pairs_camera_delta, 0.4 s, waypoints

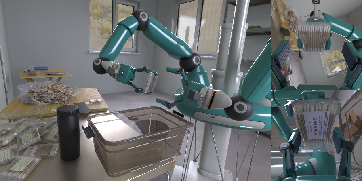R 55 -28 622, 86 32 -40, -33 94 7, 60. L 88 -20 574, -86 -30 41, 30 -95 -7, 96. Camera 356, 4 -97 -23

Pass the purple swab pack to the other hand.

R: position x=+2 y=-2 z=+0 rotation rx=-0.1 ry=+0.4 rz=-0.4 grip=-1 | L: position x=-2 y=+1 z=+2 rotation rx=+0.2 ry=-0.1 rz=+0.3
